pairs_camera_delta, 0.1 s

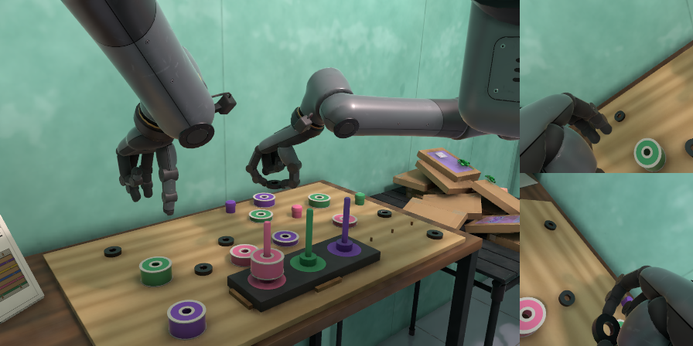R 30 27 912, 1 95 32, -83 -17 54, 15, tips 16 25 107, 26 67 109, 6 45 63, -13 42 57. L -167 39 718, 0 95 31, 66 23 -71, 67, tips 17 -5 124, 27 -88 125, 6 -88 125, -13 -40 66. Camera 447, 0 -95 -31

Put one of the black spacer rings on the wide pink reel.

R: position x=-9 y=+2 z=-58 rotation rx=+0.0 ry=-4.8 rz=-1.5 grip=-15 thumb thumb_x=+1 thumb_y=+6 thumb_z=-2 index index_x=-1 index_y=-8 index_z=-3 middle middle_x=+0 middle_y=+0 middle_z=+0 ring ring_x=+0 ring_y=-1 ring_z=+1 | L: position x=+0 y=+0 z=+0 rotation rx=+0.1 ry=+0.0 rz=+0.3 grip=+1 thumb thumb_x=+0 thumb_y=+0 thumb_z=+0 index index_x=+0 index_y=+0 index_z=+0 middle middle_x=+0 middle_y=+0 middle_z=+0 ring ring_x=+0 ring_y=+0 ring_z=+0
